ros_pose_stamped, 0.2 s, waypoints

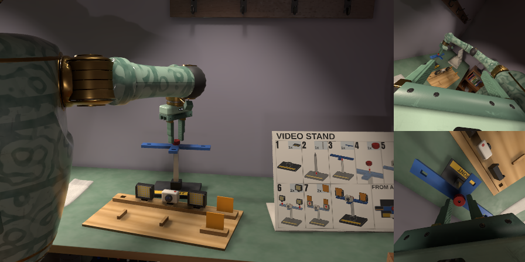R 530 -484 199, 0 1 -100, -57 82 1, 35. L 407 82 486, 3 -99 -10, -92 -7 39, 110. Camera -889 -308 626, 95 -17 -27, -17 -99 1
right_pose: {position: {x: 0.5304, y: -0.4836, z: 0.1989}, orientation: {x: -0.299, y: 0.954, z: 0.004, w: 0.001}}
right_gripper: {position: 0.0350}
left_pose: {position: {x: 0.4066, y: 0.0824, z: 0.4864}, orientation: {x: 0.624, y: -0.399, z: 0.381, w: 0.554}}
left_gripper: {position: 0.1100}

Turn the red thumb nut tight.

right_pose: {position: {x: 0.5308, y: -0.4837, z: 0.1994}, orientation: {x: -0.517, y: 0.856, z: 0.005, w: 0.004}}
left_pose: {position: {x: 0.4067, y: 0.0825, z: 0.4864}, orientation: {x: 0.624, y: -0.399, z: 0.381, w: 0.554}}
